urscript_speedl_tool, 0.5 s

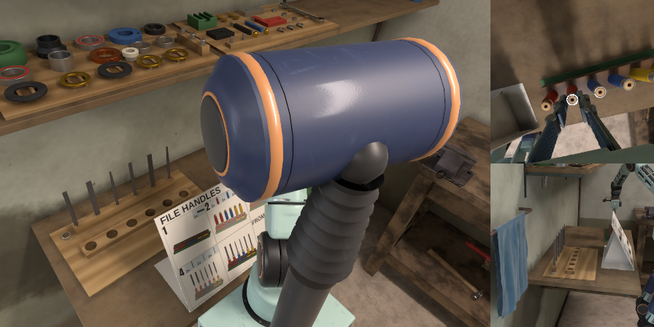R 278 805 935, 0 100 -1, 73 0 68, 24. Base. Camera 942, 6 65 75, 100 -9 0

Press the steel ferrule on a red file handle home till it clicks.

speedl(in_tool([0.000, 0.000, 0.003, 0.00, 0.00, 0.00]), a=5)
rq_move(185)
set_base([0.000, 0.000, 0.000])
